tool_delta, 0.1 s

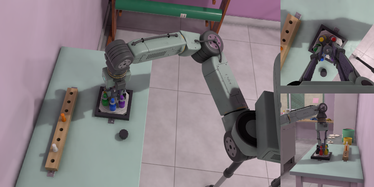R -32 956 671, -7 98 16, 91 0 41, 28. Base. Camera 1054, 5 82 57, 100 -7 0

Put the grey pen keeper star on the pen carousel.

R500500500500500500511 B500500500
